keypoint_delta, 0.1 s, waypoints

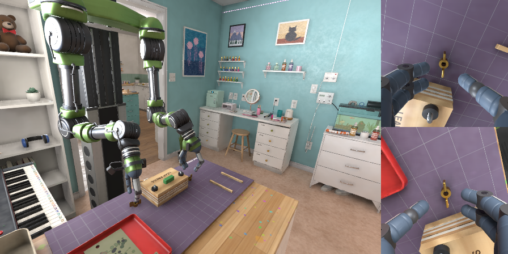R -190 445 573, 0 100 0, -51 0 86, 41, tips 0 -29 145, 12 29 147, -12 29 147. L 18 433 760, 0 100 0, 89 0 -47, 36, tips 0 26 144, 12 -27 146, -12 -27 146. Base. Camera 1370, 1 30 96, 100 -4 0

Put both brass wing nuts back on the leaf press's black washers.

R499500499504500497501500506t500499500i500500500m500501500 L499513501506501497496501502t500504502i500499501m500499501 B499501500
